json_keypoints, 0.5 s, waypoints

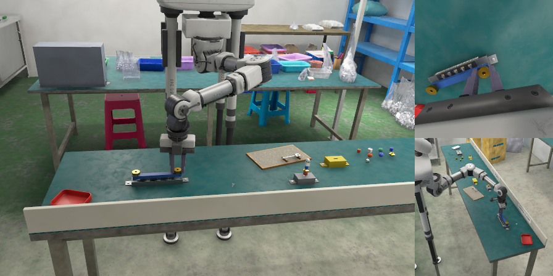R 758 -168 902, 0 0 -100, 14 99 0, 24. Base. Camera 1729 -234 1502, -88 15 -44, 15 99 4
{"arm": {"points": [757.6, -167.9, 1021.7, 755.0, -190.0, 901.8, 760.9, -146.7, 901.7]}, "base": [0.0, 0.0, 0.000]}

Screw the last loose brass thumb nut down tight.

{"arm": {"points": [757.9, -168.2, 1022.6, 753.7, -194.9, 902.5, 761.6, -140.7, 902.7]}}
